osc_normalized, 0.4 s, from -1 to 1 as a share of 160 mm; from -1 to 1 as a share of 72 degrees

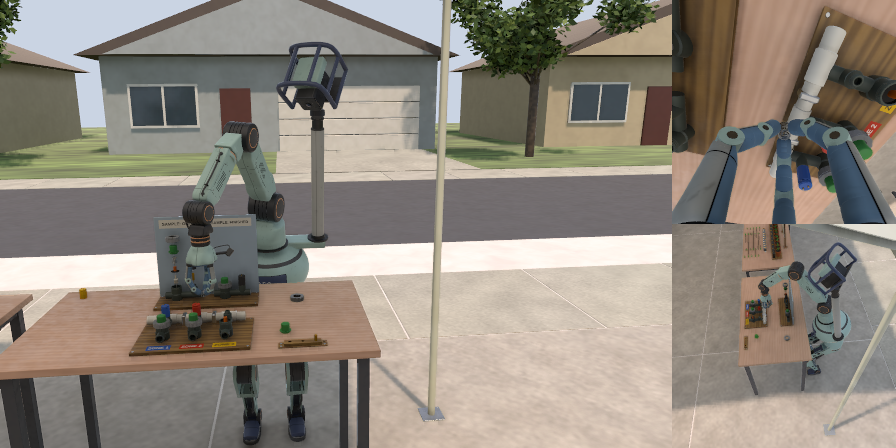R 439 -188 107, 0 0 -100, 98 -20 0, 12, tips 0 -13 146, 12 7 146, -13 7 146. Base. Camera 2027 84 685, -97 9 -23, 10 100 -1

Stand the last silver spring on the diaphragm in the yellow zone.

[0.517, 0.306, 0.121, 0.000, 0.000, 0.000, 1.00, 0.000, 0.000, 0.000, 0.000, 0.000, 0.000, 0.000, 0.000, 0.000, 0.000, 0.000, 0.000]
